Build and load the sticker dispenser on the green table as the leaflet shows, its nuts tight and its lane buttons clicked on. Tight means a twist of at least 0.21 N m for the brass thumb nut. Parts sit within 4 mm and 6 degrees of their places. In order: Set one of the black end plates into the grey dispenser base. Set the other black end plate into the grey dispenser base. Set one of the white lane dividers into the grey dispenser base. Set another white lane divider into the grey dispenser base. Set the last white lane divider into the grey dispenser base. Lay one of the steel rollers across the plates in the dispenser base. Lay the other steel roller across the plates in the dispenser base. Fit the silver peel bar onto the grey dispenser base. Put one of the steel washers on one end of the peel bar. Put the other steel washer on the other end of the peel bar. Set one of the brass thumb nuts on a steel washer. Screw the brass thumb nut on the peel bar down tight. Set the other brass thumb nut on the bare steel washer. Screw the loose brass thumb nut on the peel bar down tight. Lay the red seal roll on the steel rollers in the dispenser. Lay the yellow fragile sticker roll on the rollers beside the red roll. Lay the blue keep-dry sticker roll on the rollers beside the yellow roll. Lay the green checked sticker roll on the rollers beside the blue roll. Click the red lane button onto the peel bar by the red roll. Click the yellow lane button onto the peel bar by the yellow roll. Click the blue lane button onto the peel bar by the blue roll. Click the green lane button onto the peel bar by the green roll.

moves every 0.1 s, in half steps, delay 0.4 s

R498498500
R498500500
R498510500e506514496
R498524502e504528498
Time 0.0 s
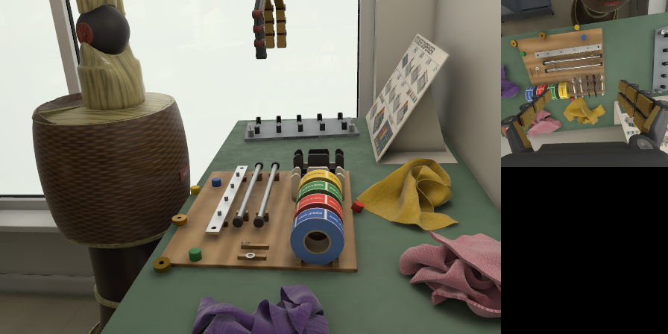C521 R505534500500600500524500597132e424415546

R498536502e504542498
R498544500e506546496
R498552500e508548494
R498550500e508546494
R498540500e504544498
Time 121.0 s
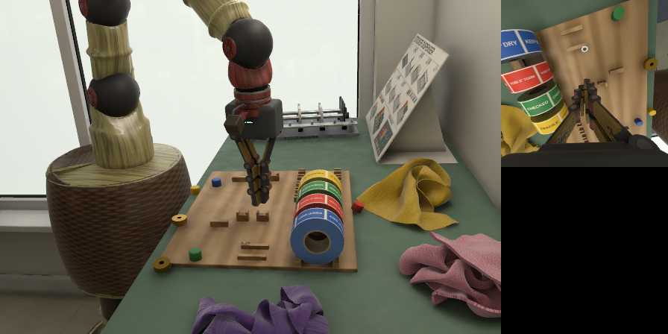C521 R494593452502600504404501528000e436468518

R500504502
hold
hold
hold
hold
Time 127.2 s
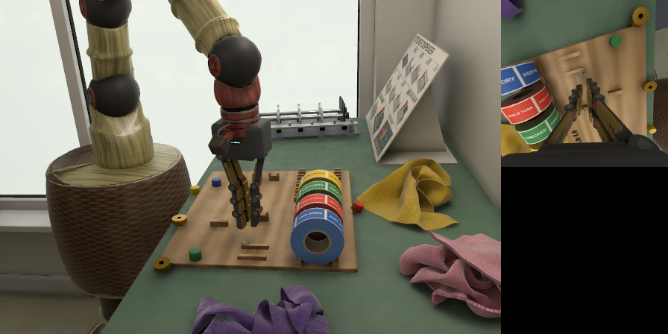C521 R490597445501600502413500549017e437470514

R496500506500572500500
R496498506500572502500
R496500506500570502500
R498502506498562502500
R498502504498546500500
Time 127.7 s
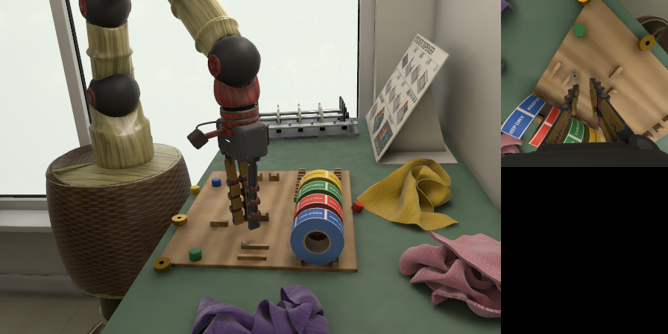C521 R490598446501600501454500589022e436469515

R498502504500530500500
R498500502500514500500
hold
R498496502500500500500
hold
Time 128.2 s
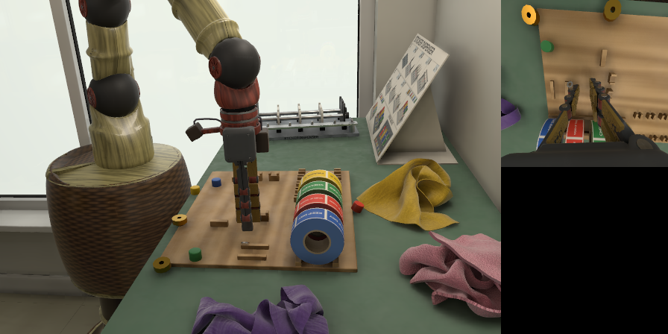C521 R490599447500600500509500600022e436469516

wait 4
R500508502
R500518502
R498524500
R498520496
R496510492
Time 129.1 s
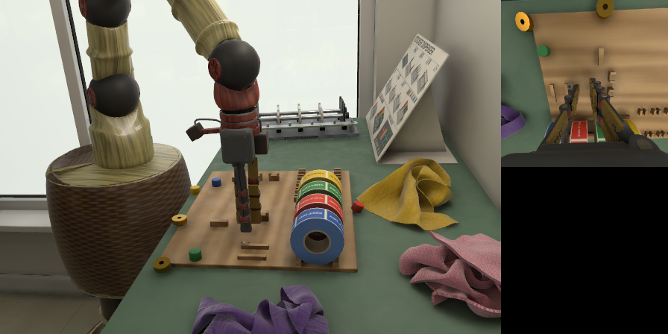C521 R489600447500600500515500599022e436469515

R497500490
R497500488
R497500488
hold
hold
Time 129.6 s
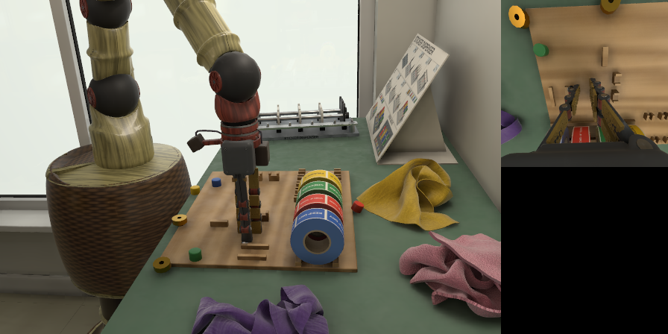C521 R489604445500600500515500599022e438472512

hold
R498500502498500500500
R498498502
R500494506
R500484508
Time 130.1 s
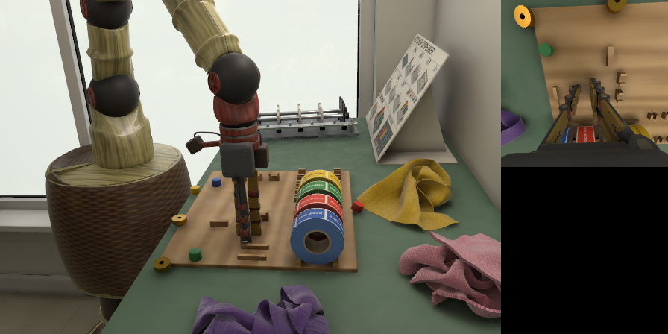C521 R489604444500600500515500599022e438472511

R500468506
R496462494
R493474476
R494492466
R496506472
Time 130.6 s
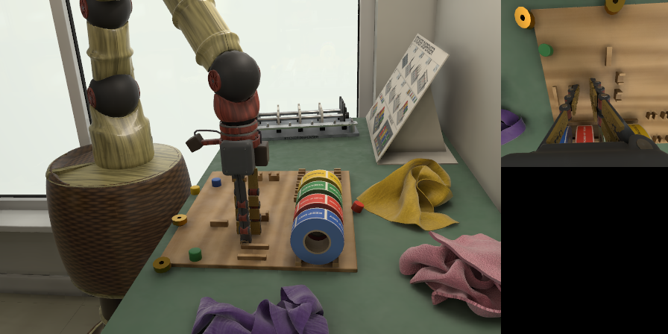C521 R489602444500600500515500599022e437471513

R497508486
hold
R498496502
hold
hold
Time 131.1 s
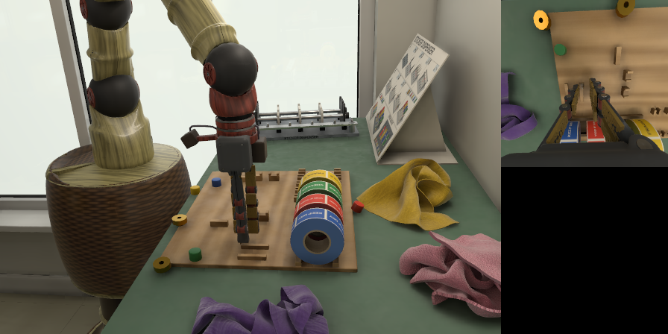C521 R488600438500600500515500599022e437472510

hold
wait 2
R498502502
R498506502
R498510502
R498508502
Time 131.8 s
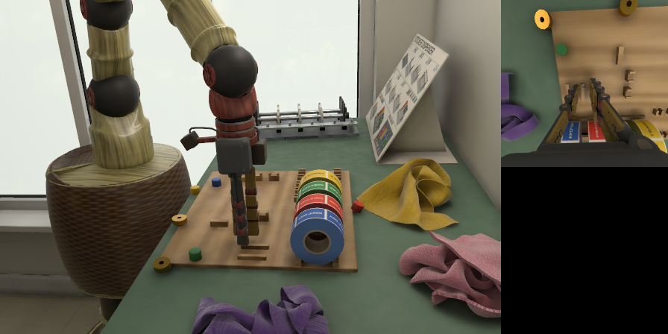C521 R488600438500600500515500599022e437472510

R498504502
hold
hold
R498496502500502500478
hold
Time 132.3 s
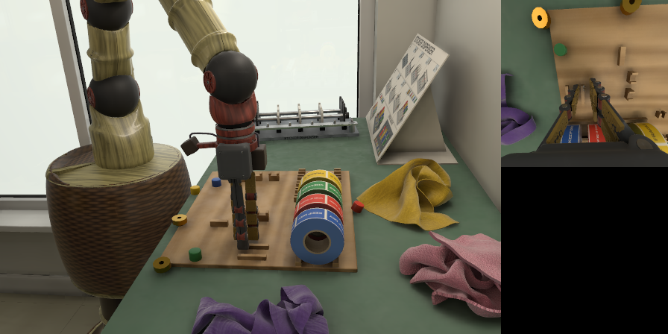C521 R488603437500600500515500599022e438473509

hold
hold
hold
R500496504
hold
hold
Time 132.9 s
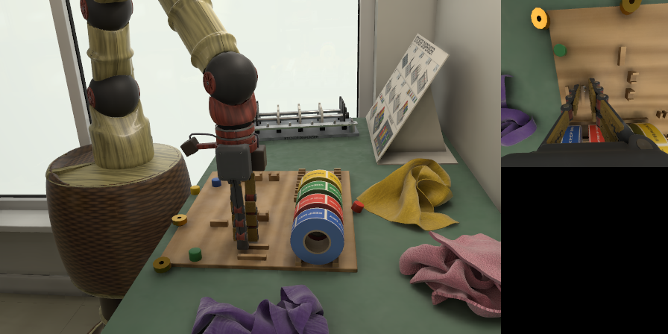C521 R488603437500600500516500599015e438473508

hold
hold
hold
hold
R498486502
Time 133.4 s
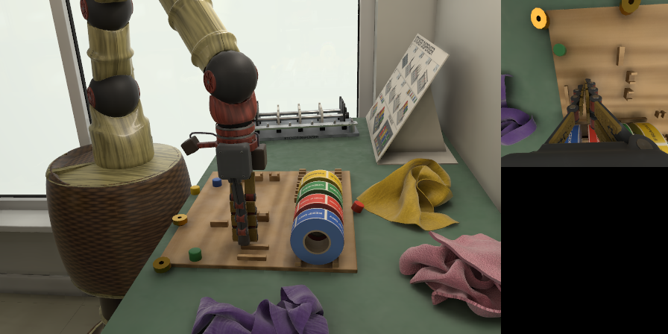C521 R488603438500600500516500599001e438473509

R498470504
R496448508500512496500
R489438517504526494500
R485442525507544490500
R480460531511558489500
R478476533511566487500
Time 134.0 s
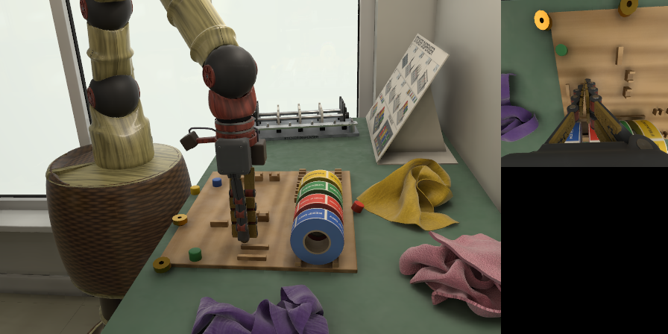C521 R488599438500600500517500599001e437472510

R480486533511568487500
R480492535511568487500
R478496535511568487500
R478496535511568487500
R478496535511568487500
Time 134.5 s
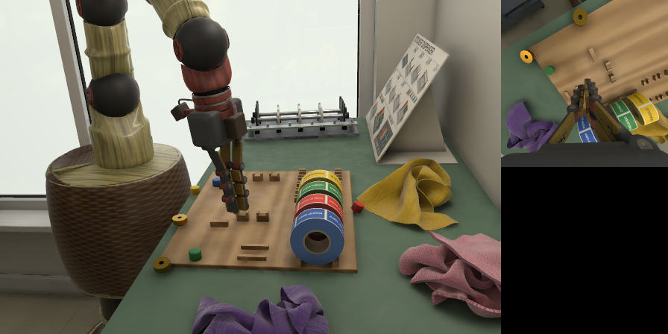C521 R483589445513599504564489576001e427465519

R478498535511566487500
R478502533511566487500
R480510529509560486500
R483518525507552488500
R489524519504534494500
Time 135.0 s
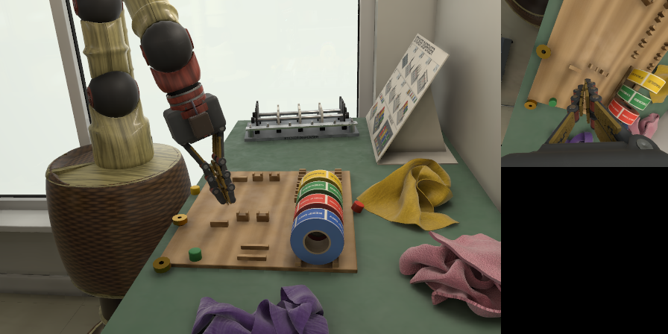C521 R478589454527596501593474525001e419460528

R493524510502518498500
R498516504502506498500
hold
hold
hold
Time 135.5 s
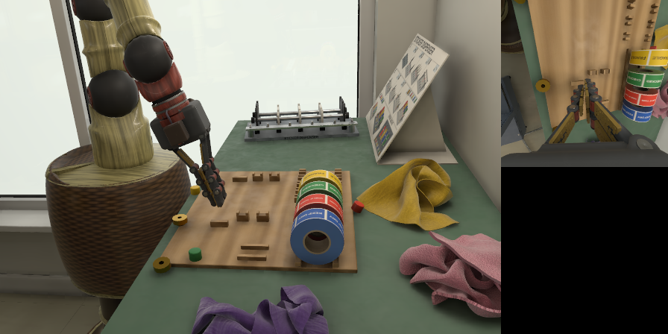C521 R475593459534594494593466487001e416459533

hold
hold
hold
hold
hold
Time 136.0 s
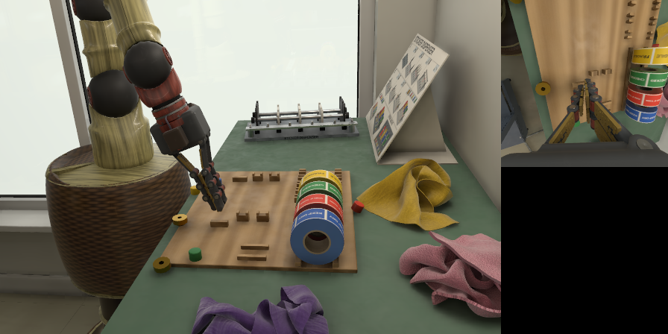C521 R474595459534594495593465485001e416460532

R500508504
R500520502500502502500
R500524502
R498518502
hold
R498500504
hold
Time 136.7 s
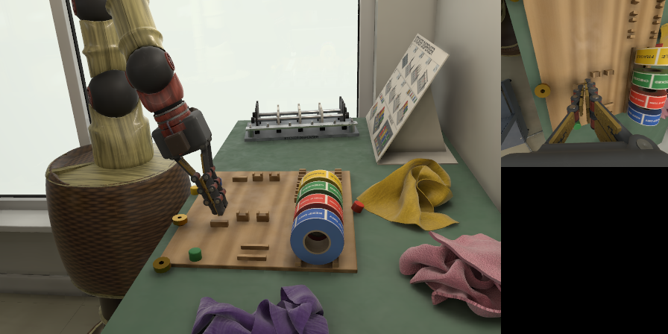C521 R475599459533594495593466484001e417461530

hold
R498498502498500500518
hold
hold
hold
hold
